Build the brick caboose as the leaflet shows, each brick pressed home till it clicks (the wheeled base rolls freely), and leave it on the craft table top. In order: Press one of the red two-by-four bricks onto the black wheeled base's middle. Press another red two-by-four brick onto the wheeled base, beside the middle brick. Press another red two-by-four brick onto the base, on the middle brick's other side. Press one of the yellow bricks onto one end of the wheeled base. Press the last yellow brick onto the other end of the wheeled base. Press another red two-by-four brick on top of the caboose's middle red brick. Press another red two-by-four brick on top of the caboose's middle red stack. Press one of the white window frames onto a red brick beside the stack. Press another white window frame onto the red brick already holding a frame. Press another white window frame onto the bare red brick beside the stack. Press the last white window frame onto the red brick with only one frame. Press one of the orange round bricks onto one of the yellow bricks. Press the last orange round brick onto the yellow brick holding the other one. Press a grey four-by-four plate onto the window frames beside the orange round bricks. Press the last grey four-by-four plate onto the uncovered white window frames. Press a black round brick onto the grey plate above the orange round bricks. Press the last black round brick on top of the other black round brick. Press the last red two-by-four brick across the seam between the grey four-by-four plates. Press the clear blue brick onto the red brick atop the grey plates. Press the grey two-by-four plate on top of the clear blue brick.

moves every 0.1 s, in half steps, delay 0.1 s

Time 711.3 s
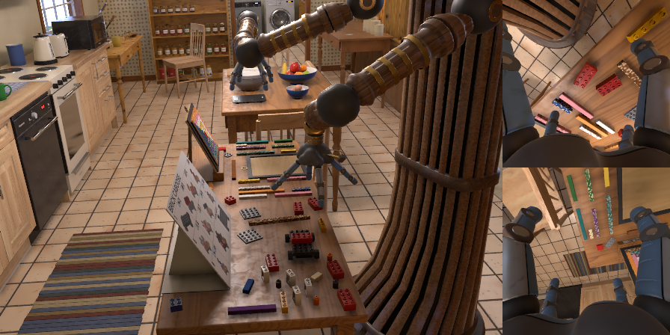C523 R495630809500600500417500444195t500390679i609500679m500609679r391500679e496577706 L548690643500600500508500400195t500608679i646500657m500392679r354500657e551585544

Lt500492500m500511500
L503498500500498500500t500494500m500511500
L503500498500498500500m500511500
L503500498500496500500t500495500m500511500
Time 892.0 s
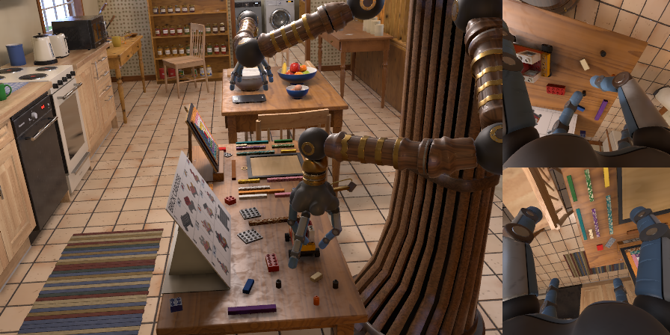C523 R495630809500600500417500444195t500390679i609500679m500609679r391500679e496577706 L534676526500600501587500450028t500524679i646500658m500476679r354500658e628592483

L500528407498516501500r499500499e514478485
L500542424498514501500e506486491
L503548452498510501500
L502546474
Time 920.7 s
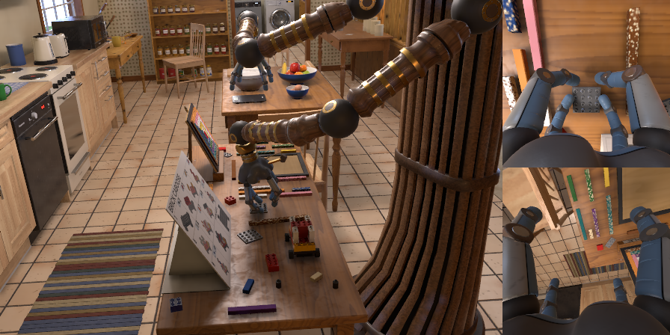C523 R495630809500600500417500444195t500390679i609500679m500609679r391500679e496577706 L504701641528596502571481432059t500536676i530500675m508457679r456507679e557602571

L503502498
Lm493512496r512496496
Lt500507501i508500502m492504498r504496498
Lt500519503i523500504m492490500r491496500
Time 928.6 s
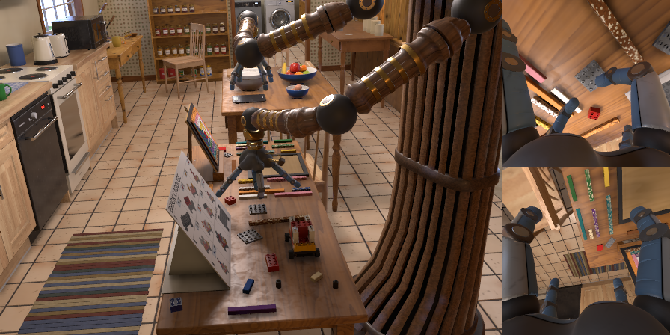C523 R495630809500600500417500444195t500390679i609500679m500609679r391500679e496577706 L497694643503600498512498401050t500535665i644500659m500465665r354500657e554596562

L499500488502510503500
L499500488502508503500
L499500491501506502500
L501500494501506502500
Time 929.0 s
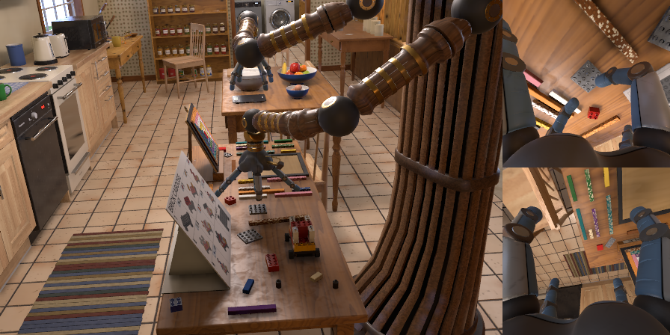C523 R495630809500600500417500444195t500390679i609500679m500609679r391500679e496577706 L497694641501600499505499400050t500535665i644500659m500465665r354500657e555597559

L502500496
L502500496
hold
hold
hold
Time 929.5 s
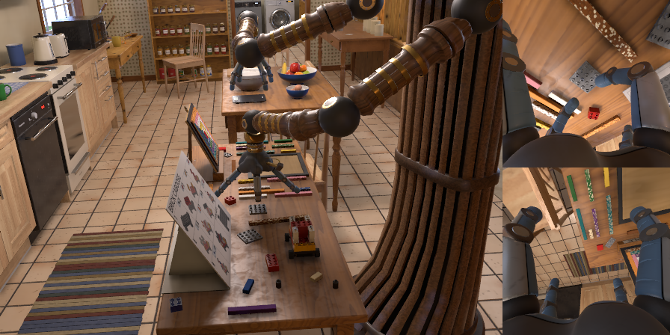C523 R495630809500600500417500444195t500390679i609500679m500609679r391500679e496577706 L496695640500600500504500400050t500535665i644500659m500465665r354500657e555597558

L502506499
L502516499
L502524499501496502500
L502530499501494502500e503508515
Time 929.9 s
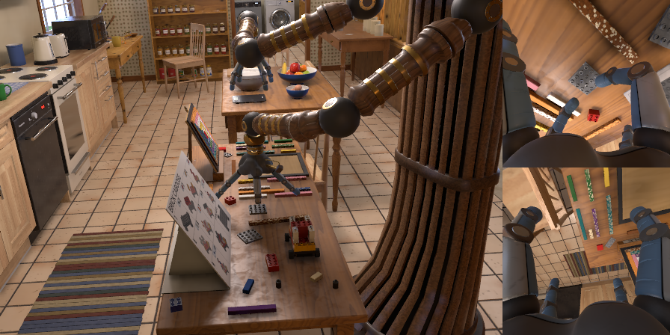C523 R495630809500600500417500444195t500390679i609500679m500609679r391500679e496577706 L496698640500600500505500400050t500535665i644500659m500465665r354500657e556598559

L502530499e500506517
L502524499e502506516
L502516499
L502508499
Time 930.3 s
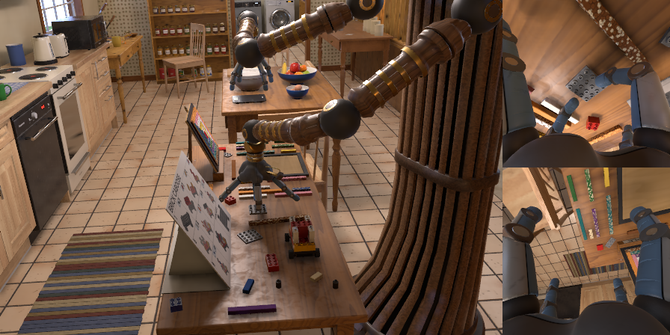C523 R495630809500600500417500444195t500390679i609500679m500609679r391500679e496577706 L496704640500600500506500400050t500535665i644500659m500465665r354500657e556600562

hold
hold
hold
L503500498
L502502499
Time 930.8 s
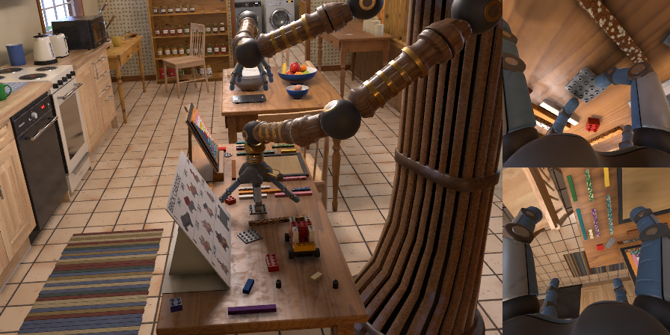C523 R495630809500600500417500444195t500390679i609500679m500609679r391500679e496577706 L496704640500600500506500400050t500535665i644500659m500465665r354500657e557600562

L503504500
L503504500500498500500
L503506500
L502506499
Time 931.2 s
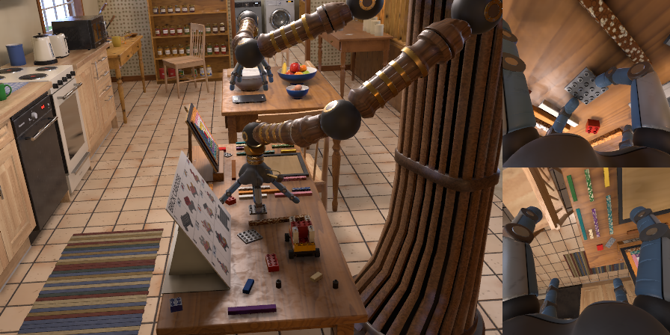C523 R495630809500600500417500444195t500390679i609500679m500609679r391500679e496577706 L496706640500600500507500400050t500535665i644500659m500465665r354500657e557600563

L503504498
L503504498
hold
L503504500t500501501
Lt500498499i502500498m500502499
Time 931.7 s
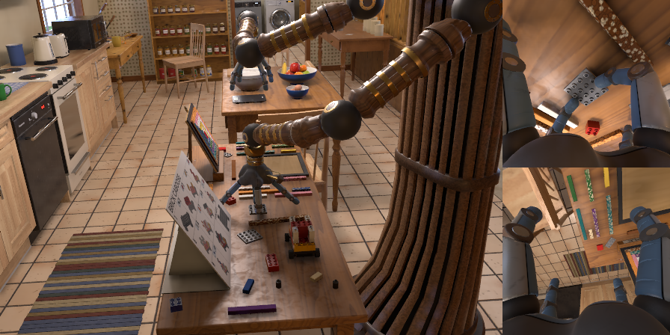C523 R495630809500600500417500444195t500390679i609500679m500609679r391500679e496577706 L496707640500600500507500400049t500534664i644500659m500465664r354500657e557601563

Lt500500501m500505499
hold
Lt500499500i502500498m500501499
L503504498t500496499i500500499m500504498r504500504
Lt500494497i495500504m500506496r507500506
Lt500495498i492500506r507500506
